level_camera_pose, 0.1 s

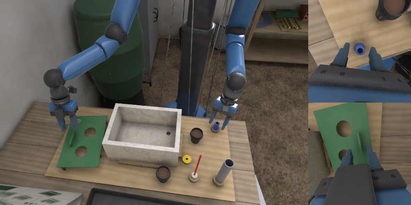R -375 715 486, 0 95 -31, -100 0 0, 40. L 278 793 548, -19 95 -26, -80 0 60, 52. Base. Camera 850, -2 76 65, 100 2 0
R406679372500595469400500500040 L570698387481595474420500560052 B500500500

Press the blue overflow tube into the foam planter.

L570698387481595473420501560012
